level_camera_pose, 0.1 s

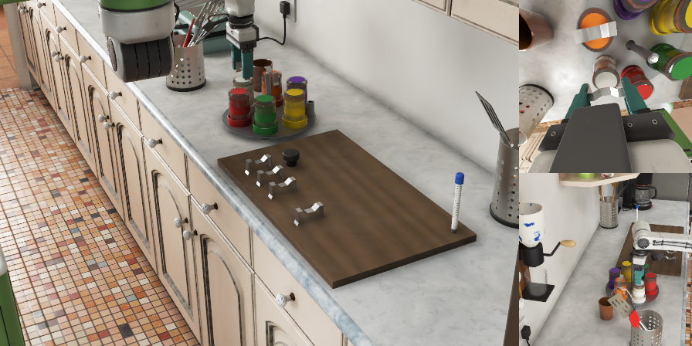R -71 793 1995, 0 100 0, 40 0 -92, 59. Base. Camera 1824, -2 49 87, 100 3 0
R482698749500600500540500408059 B500500500

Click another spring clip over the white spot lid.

R482700748500600500540500408049
